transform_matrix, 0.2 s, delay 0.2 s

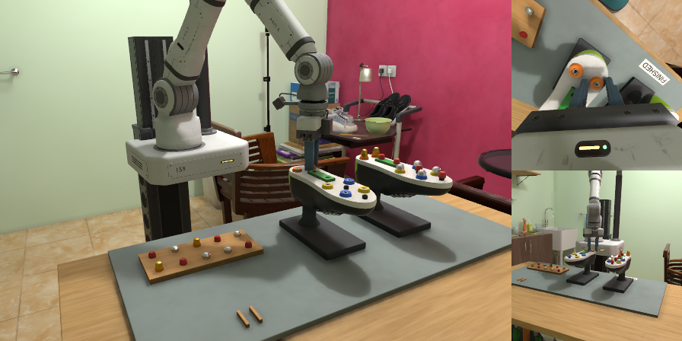R 524 166 175, -1 0 -100, -59 81 1, 31. Base. Camera 1236 -423 445, -82 49 -30, 52 85 -2
matrix: -0.811 -0.586 -0.006 0.524 -0.586 0.811 0.004 0.166 0.002 0.007 -1.000 0.175; gripper: 0.031
base: 0.000 0.000 0.000

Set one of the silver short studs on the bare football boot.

matrix: -0.691 -0.723 -0.006 0.519 -0.723 0.691 0.003 0.130 0.002 0.007 -1.000 0.204; gripper: 0.025
